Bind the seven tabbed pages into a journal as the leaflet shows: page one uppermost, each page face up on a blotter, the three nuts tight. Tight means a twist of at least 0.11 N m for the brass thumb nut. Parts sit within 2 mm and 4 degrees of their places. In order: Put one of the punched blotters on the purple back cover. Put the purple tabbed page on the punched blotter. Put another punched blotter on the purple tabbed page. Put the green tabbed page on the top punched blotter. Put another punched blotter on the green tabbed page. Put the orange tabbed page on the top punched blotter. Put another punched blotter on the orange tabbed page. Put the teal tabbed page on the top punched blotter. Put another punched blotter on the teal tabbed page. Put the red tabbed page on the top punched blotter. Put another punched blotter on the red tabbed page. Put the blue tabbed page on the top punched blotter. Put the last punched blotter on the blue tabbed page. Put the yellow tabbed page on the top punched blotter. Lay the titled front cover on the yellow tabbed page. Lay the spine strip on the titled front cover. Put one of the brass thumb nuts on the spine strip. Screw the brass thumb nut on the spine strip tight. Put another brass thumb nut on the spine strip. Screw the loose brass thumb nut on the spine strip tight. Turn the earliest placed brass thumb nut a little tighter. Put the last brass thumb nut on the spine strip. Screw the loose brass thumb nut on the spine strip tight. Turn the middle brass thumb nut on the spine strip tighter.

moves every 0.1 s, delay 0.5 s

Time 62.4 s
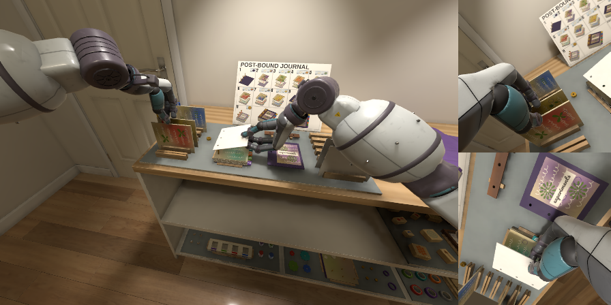C537 R515581375411531534532595498000t521549653i530567654m506566655e626580281 L449567383505598519482520404012t521458653i530426655m505426654e344530283

R500503499
R500504500
L500500500
hold
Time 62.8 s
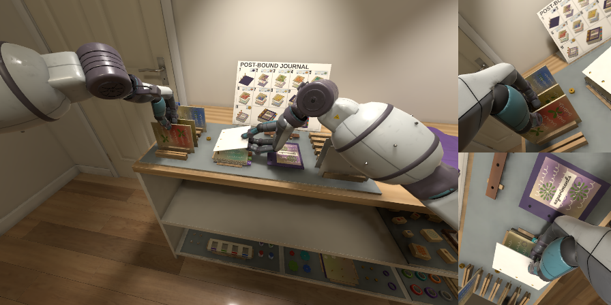C537 R515583375411531534532595498000t521549653i530567654m506566655e626581280 L448573383505598519482520404012t521458653i530426655m505426654e344532283

hold
Rt500506498i500496499m500497499 Lt500497500i500504499m500503500
Rt500501500i500499500m500499500 Lt500495500i500506499m500505500
Rt500499500i500501500m500501500 Li500505500
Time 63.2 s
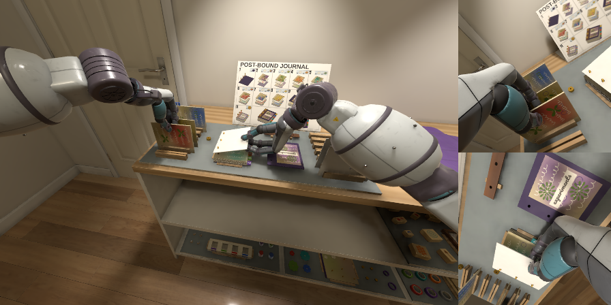C537 R515584375411531534532595498000t521549653i530567654m506566655e626582280 L448574383505598519482520404012t521458653i530426655m505426654e343532283

Lt500496500i500504500m500505500
Rt500500499i500501500m500502500 Lt500497500i500504500m500505500
Rt500499500i500501500 Lt500499500i500505500m500505500
Rt500495500i500505500m500505500 Lt501497499i500502499m501500499
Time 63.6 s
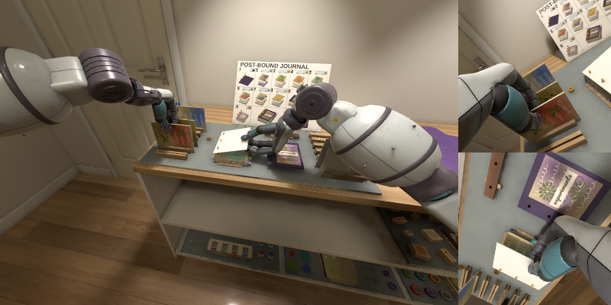C537 R515584375411531534532595498000t521549653i530567655m505566655e626582280 L448574383505598519482520404009t521457653i530428654m505427654e343532283

Rt500494500i500507499m500507499 Lt501491497i499504498m501501498
Ri500505500 Lt502487495i499505497m501501498
Rt500498500 Lt501488496m500503498
Li500507497m500504498
